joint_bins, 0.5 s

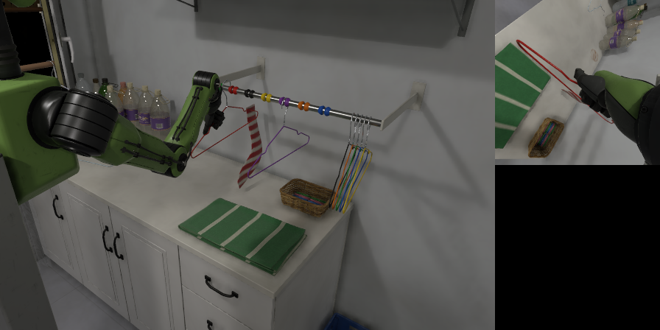R joints 49 -4 82 -98 -79, 680 -161 1233, 36 -54 -76, 42 82 -39, 0, tips 54 100 78, 23 46 56, 5 45 53, -12 42 47. Torso joints 929. Base. Camera -416 -718 1733, 82 35 -46, 40 -92 2

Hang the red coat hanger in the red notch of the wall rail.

139 129 111 128 124 0 128 128 128 128 128 128 128 128 128 128 128 128 128 128 128 128
